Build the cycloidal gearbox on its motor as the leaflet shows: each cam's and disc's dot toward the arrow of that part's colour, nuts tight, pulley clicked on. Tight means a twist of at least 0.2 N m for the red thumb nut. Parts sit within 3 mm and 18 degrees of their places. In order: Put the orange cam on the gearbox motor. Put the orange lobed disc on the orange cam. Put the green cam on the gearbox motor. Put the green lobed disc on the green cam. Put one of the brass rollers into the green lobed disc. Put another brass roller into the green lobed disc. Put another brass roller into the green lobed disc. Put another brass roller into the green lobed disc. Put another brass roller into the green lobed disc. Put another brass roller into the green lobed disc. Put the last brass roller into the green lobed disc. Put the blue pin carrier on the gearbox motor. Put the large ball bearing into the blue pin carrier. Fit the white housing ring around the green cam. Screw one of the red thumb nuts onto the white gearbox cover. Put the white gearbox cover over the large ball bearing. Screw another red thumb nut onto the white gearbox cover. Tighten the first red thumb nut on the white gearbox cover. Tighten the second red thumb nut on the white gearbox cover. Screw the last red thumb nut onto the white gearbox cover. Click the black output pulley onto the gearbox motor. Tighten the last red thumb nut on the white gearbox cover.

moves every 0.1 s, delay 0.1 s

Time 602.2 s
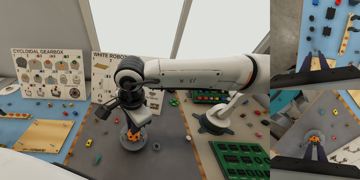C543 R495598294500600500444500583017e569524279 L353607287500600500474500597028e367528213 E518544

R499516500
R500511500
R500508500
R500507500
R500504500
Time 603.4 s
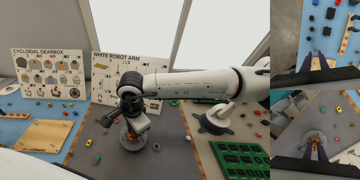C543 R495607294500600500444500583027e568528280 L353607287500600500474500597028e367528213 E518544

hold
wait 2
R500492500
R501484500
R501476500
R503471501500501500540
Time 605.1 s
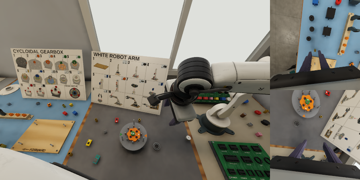C543 R538595312510595528492473596074e599518264 L353607287500600500474500597028e367528213 E518544

R532506539490504499500
R524505548489500499500
R518506548490498499500
R514508545492496499500
R510512539494496499500
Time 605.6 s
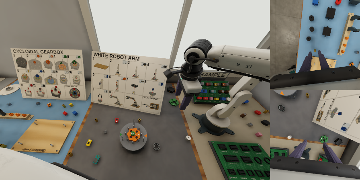C543 R555598333513599509500491600074e594523270 L353607287500600500474500597028e367528213 E518544

R507515532495496499500
R504517522497497499500
R501516512
R500510505
hold
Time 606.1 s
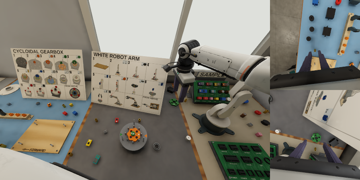C543 R559606348514599500495501600074e577532278 L353607287500600500474500597028e367528213 E518544

R499501500500499500500
hold
R499500500500500500500
hold
hold
hold
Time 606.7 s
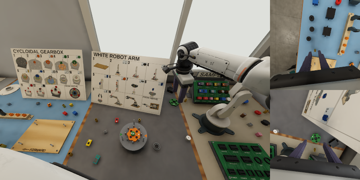C543 R559607348514599501494500600074e577532278 L353607287500600500474500597028e367528213 E518544

R500505501
R500511501
R500516501
R500518501500501500500
R500519501
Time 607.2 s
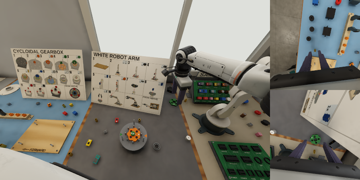C543 R559612349514599500495500600074e576535279 L353607287500600500474500597028e367528213 E518544

R500518501
R500515500
R499510500500500500460
R500505500500500500460
R500502500500500500460
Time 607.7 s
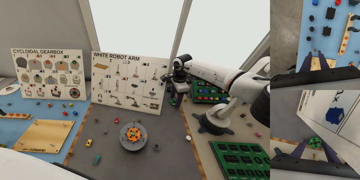C543 R559620349514599500495501600072e574539279 L353607287500600500474500597028e367528213 E518544

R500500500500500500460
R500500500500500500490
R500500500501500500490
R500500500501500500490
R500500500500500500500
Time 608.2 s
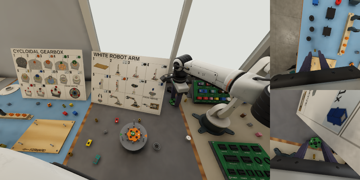C543 R559620349514599501495500600056e575539279 L353607287500600500474500597028e367528213 E518544

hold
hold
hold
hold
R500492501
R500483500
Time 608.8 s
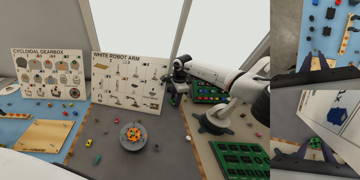C543 R559620349514599501495500600056e574539279 L353607287500600500474500597028e367528213 E518544

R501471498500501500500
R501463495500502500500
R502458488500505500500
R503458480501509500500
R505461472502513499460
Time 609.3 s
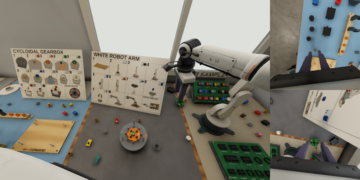C543 R559601345514599501501499600045e580530277 L353607287500600500474500597028e367528213 E518544

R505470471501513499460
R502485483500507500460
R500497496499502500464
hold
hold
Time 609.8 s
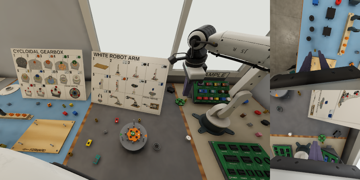C543 R561591337515599501515496599000e590522271 L353607287500600500474500597028e367528213 E518544

R500500500500501500540
R497500503502504499540
R495500506503506498540
R497501510503503497540
R501503514502497496540
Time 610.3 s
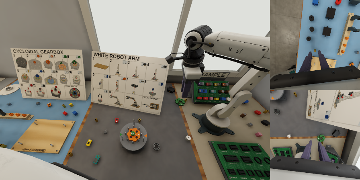C543 R559591338518598503520494598038e588521272 L353607287500600500474500597028e367528213 E518544

R508507517500488495528
R515512518498482495500
R517518517497480496500
R516522514496479496500
R513521510497479497500
